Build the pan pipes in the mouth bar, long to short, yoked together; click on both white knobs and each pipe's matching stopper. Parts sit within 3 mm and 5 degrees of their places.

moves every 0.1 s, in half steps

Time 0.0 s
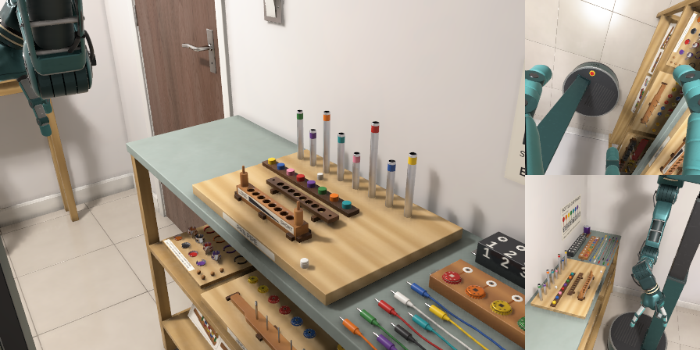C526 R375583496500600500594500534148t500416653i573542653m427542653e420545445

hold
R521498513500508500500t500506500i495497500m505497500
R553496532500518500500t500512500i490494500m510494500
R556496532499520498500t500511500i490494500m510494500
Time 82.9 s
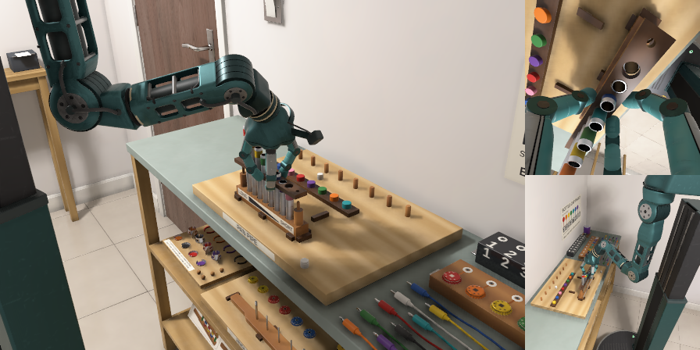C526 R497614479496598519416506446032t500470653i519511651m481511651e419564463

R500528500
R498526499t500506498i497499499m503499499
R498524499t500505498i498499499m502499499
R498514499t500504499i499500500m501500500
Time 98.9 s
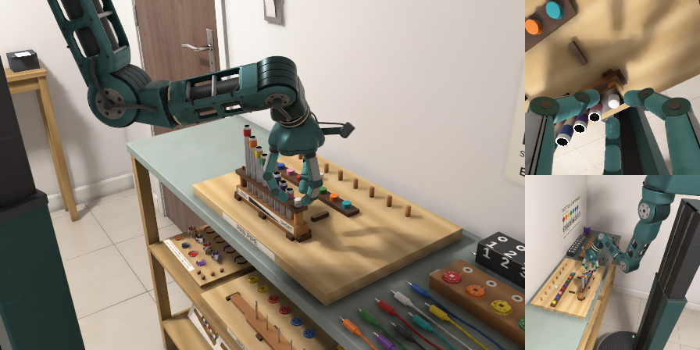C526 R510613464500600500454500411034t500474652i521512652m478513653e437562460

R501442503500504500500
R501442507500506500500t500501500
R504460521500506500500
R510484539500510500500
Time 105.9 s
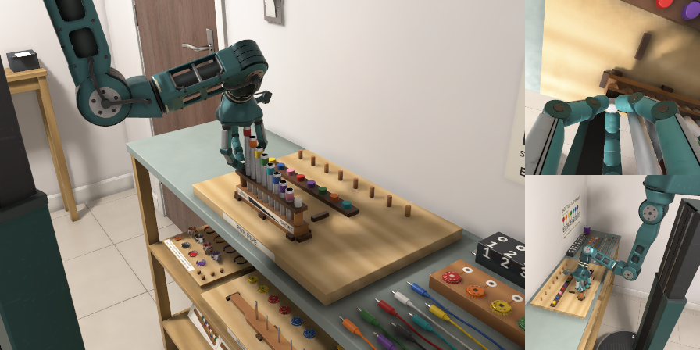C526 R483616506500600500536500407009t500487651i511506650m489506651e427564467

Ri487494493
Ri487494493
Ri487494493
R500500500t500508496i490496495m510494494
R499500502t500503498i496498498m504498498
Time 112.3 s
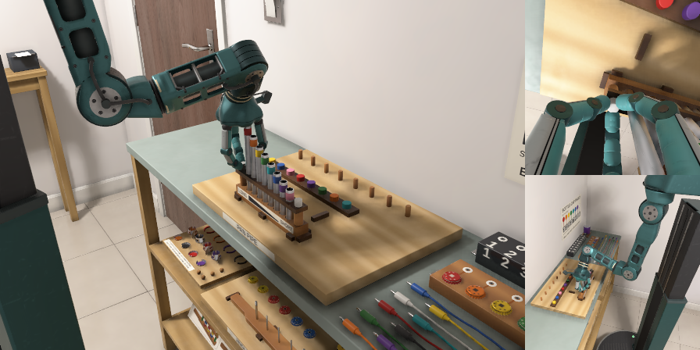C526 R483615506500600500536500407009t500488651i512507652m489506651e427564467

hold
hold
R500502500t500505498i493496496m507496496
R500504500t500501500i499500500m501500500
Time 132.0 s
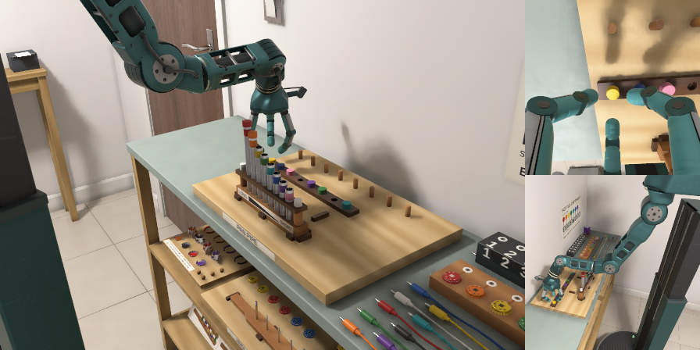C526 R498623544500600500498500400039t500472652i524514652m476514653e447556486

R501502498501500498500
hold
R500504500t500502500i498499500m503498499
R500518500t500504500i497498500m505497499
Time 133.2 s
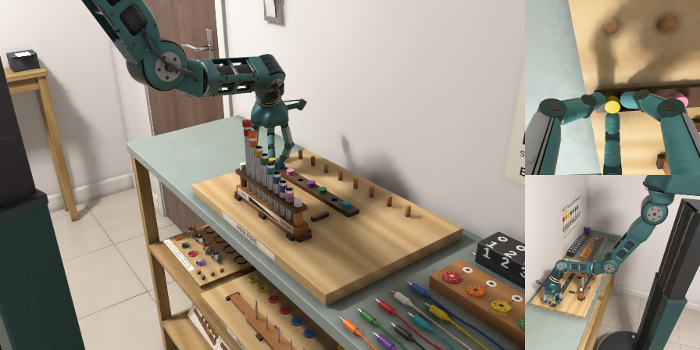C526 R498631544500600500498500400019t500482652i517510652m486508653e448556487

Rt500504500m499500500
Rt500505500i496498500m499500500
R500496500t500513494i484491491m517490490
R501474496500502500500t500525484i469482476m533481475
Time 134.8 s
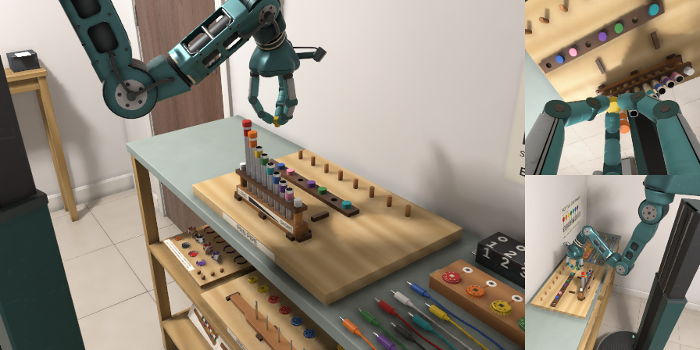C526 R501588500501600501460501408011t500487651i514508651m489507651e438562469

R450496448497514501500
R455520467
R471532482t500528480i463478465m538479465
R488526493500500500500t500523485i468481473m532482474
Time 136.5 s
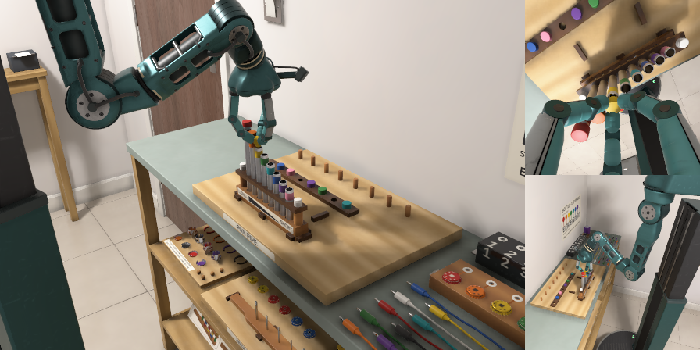C526 R492596492500600500454500411012t500487651i514508652m488507652e424564465

R500516500m531484477
Rm531484477
Rm531485477
Rt501523485i468481473m533483474
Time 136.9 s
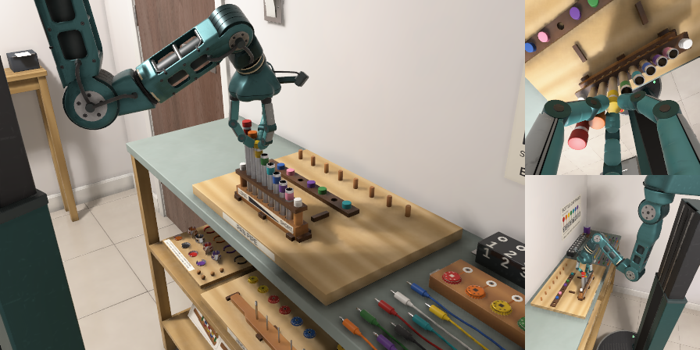C526 R492598492500600500454500411012t500487651i514508651m488507652e423564465

Rt501521487i470482476m531485477
R500502500t501521487m531485477
R500508500t501521487m531485477
R500516500t501521487m531485477
R498522499t501525484i467480471m534483472
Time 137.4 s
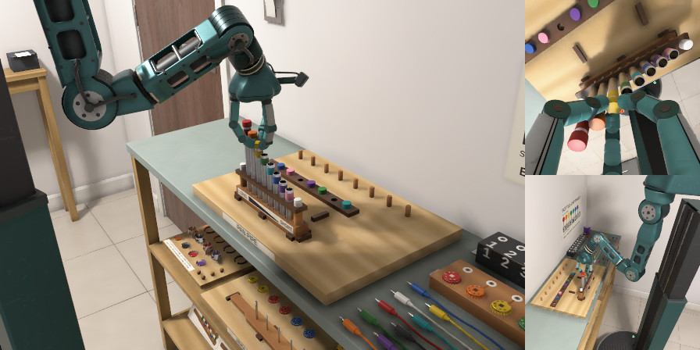C526 R492598492501600500454501411011t500487651i513508651m488507651e423564465

R498526499t501528481i464478466m537481467
R498526499t500531477i462478463m539477461
R498522499i462478464
R498506499m539478463
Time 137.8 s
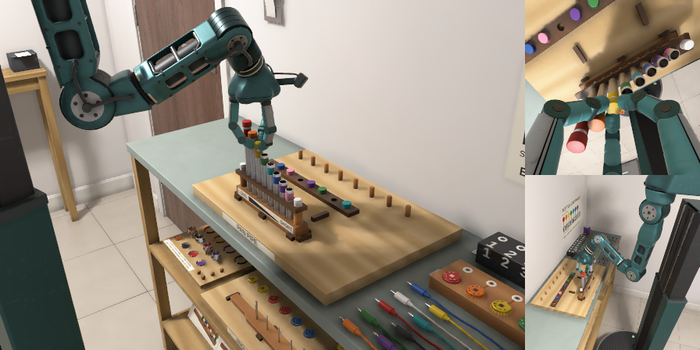C526 R492599492502600500454501411011t500487650i513508650m489506651e423564464

R498490499
R502488501
Rt500529480i464479467m537479465
Rt500524485i469482475m532481473
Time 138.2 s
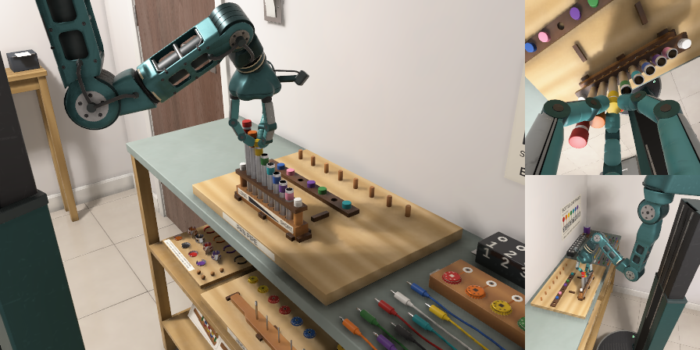C526 R492597492500600500454500411011t500487650i513508651m489507651e424564465

Rt500522487i471483479m530483477
Ri471483478
Rm530483476
Rt500517490i477487484m524486483
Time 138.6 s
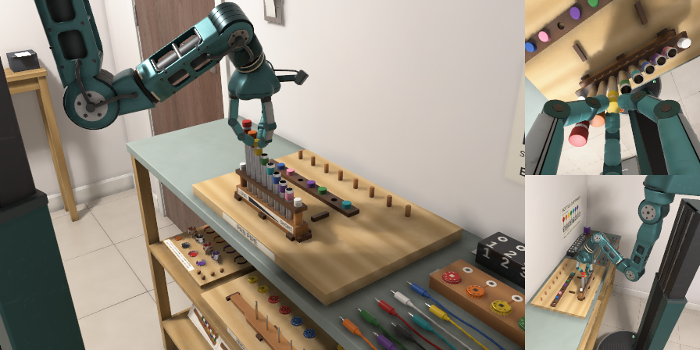C526 R492597492500600500454500411012t500486651i514508651m489507651e424564465

R500506500t500506497i491495496m509495496
R500510500t500499500i500500501m499500500
Rt500499500i501500500
Rt500499499i501501499m499501499
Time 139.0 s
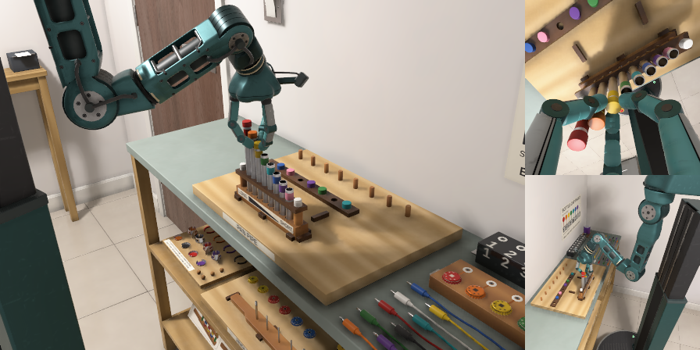C526 R492598492500600500454500411016t500484651i516509652m487508652e423564465

Rt500498499i502501499m499501499
R500502500t500494500i505503500m494504500
Rt500489501i510506501m488507501
R500496500i507504501m490506501
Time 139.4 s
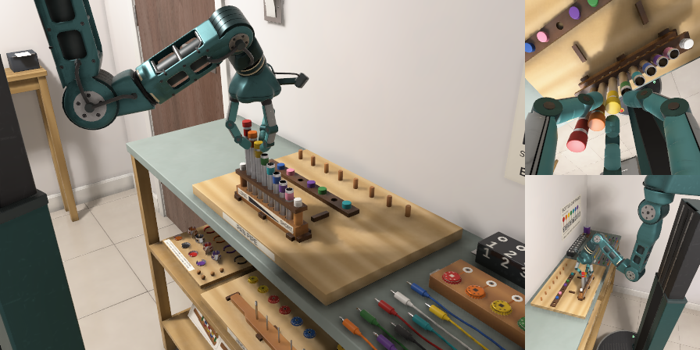C526 R492598492500600500454500411032t500476651i522513652m479512652e423564464

R500480500t500494501m494503501
R505464498
R520464493
R537476487
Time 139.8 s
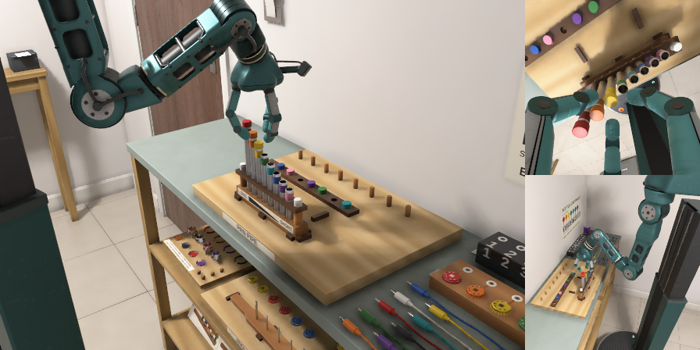C526 R495592491501600500454500411039t500472652i524514652m476514653e427564465

R555494485
R566510490
R568528501500508500500
R563544514500518500500
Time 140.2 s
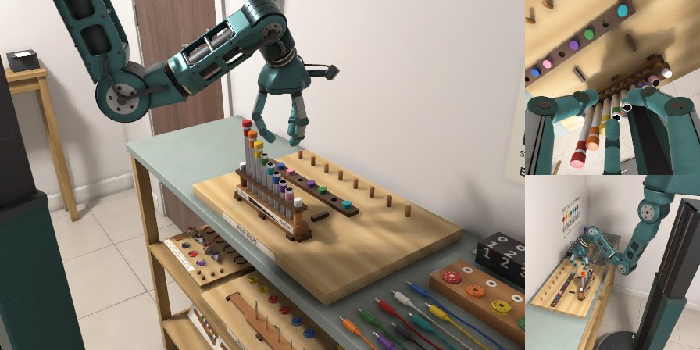C526 R508595489500600500451500413039t500472652i524514652m476514653e437562466

R556556527498526499500
R551560533499532497500
R547562538501536498500
R547564540501538498500
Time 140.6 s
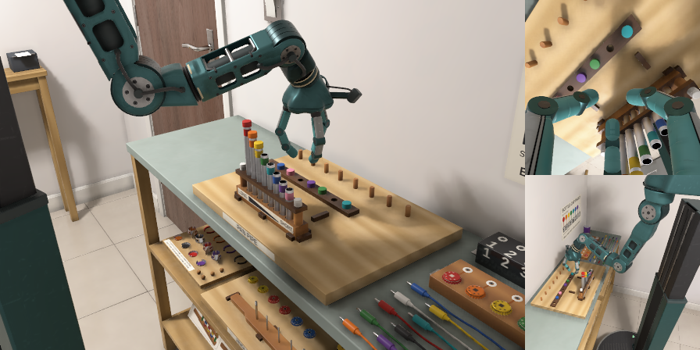C526 R518608496499600500432499426039t500472652i524514652m476514653e443561469

R544568537499536497500
R539568533500532496500
R525560523501520496500
R512550513
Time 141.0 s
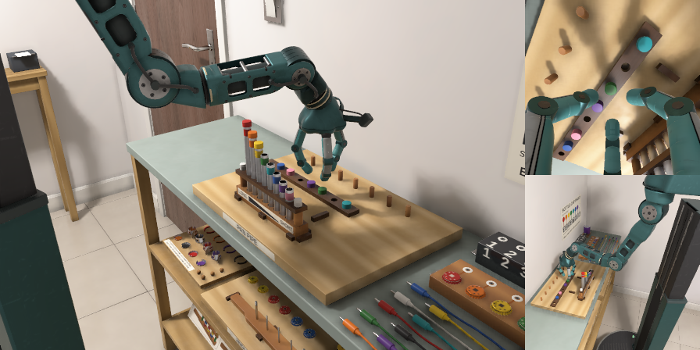C526 R525620501499600500420499440039t500472652i524514652m476514653e448558472

R503528503
R500510500
hold
hold
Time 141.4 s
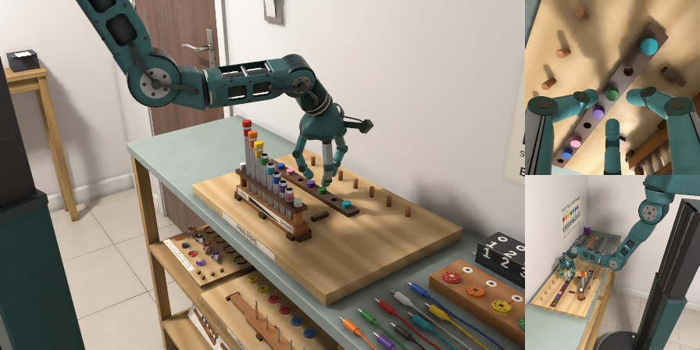C526 R526623502500600500420500440039t500472652i524514652m476514653e449558473

R500518500t500504500i496498500m505497500
R502534501
R500538500t500504500i496498500
R500530500t500504500i496498500m505497500
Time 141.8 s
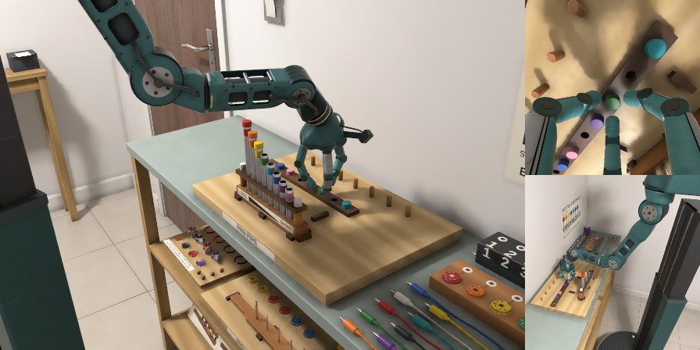C526 R526630502500600500420500440030t500477652i520512652m480511653e450558473

R501516498t500504500i496498500m505497500
R500504500t500504500i496498500m505497500
Rt500504500i496498500m505497500
Rt500504500i496498500m505497499
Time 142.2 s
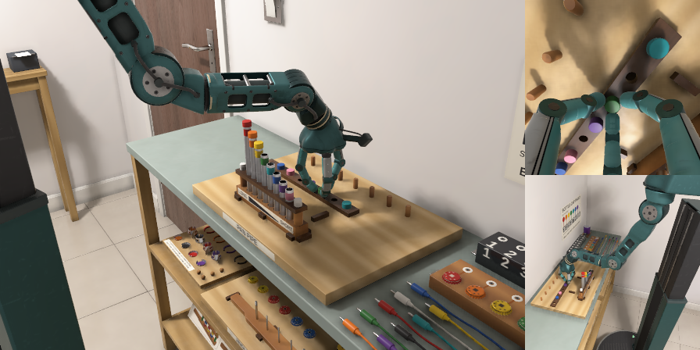C526 R526631502500600500420500440020t500482652i516509652m485509653e450558473

Rt500504500i496498500m506497499
Rt500504500i496498500m505497499
Rt500505498i492495496m509495496
R501498498t500519489i476486483m525485482
R498472499500498500500t500530479i463479466m538478465
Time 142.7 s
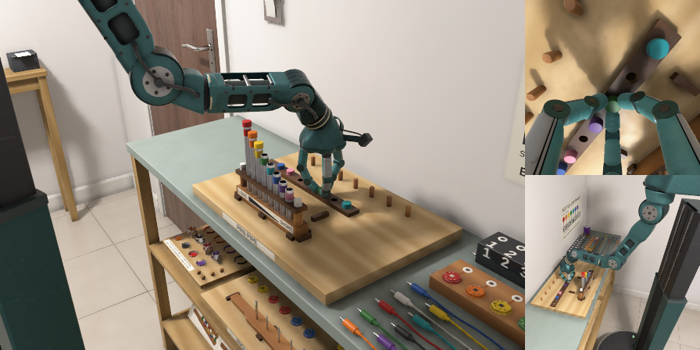C526 R526630502500600500420500440013t500485652i513508652m488507652e450558473

R493440497500494500500t500533476i460477461m540477460
R478414491500486500500
R459402484499480502500
R448398479499476502500t500531478
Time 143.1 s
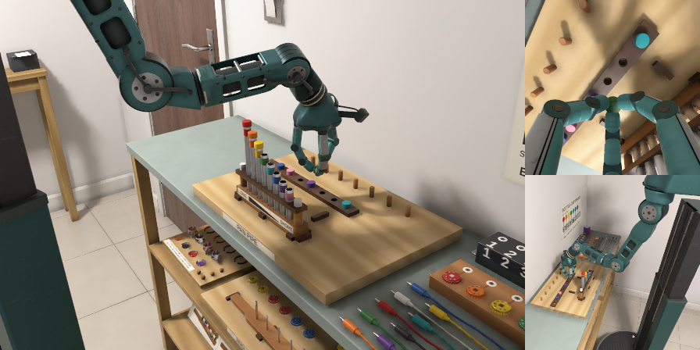C526 R522615500501600500426501433011t500486651i513507651m489507652e444560471

R441402476499472502500
R435410474499470502500
R431420468499468502500
R427444462499466502500
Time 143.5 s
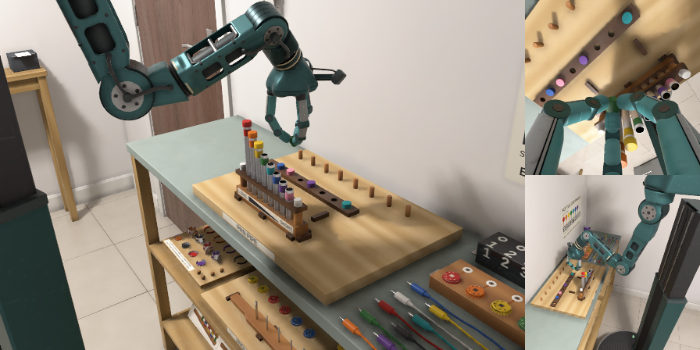C526 R508596495501600500441501420011t500486651i513507651m489507652e437562468

R428470459499468502500
R441496464499478504500
R459512473
R479514487
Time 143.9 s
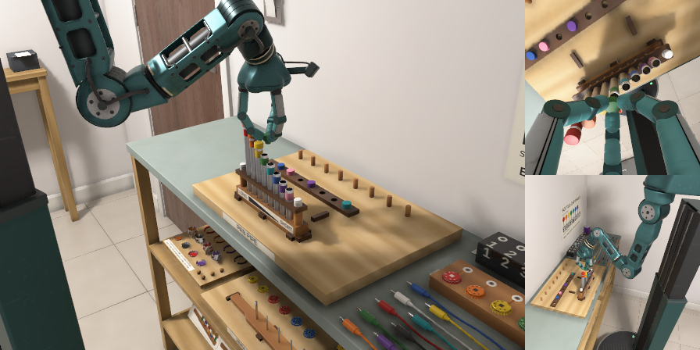C526 R496593487501600500454500411011t500486651i513507651m489507652e429564465

R493508497
hold
hold
hold
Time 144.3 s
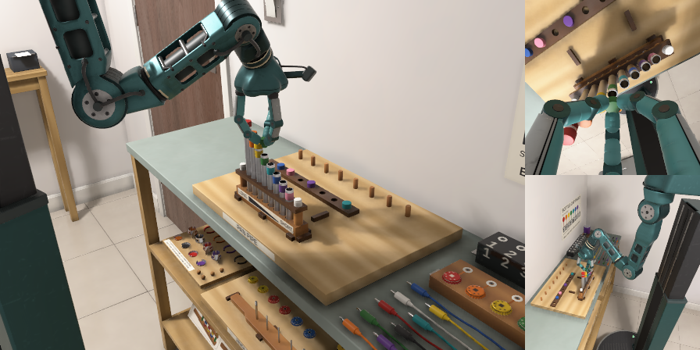C526 R495594487500600500454500411011t500486651i513507651m489507652e428564465

hold
R498510499
R498520499
R497522501
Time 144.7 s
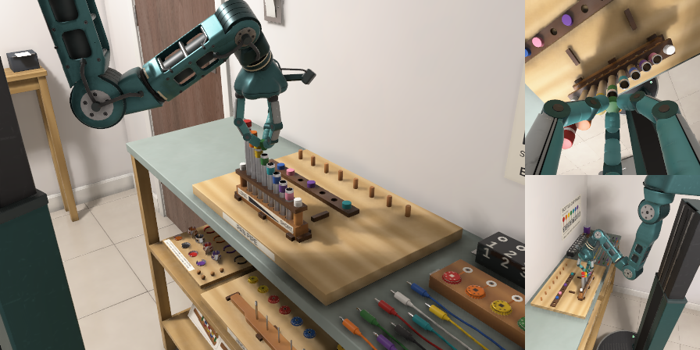C526 R495596487500600500454500411011t500486651i513507651m489507652e427564465

R497518501
R500518500
R500516500
hold
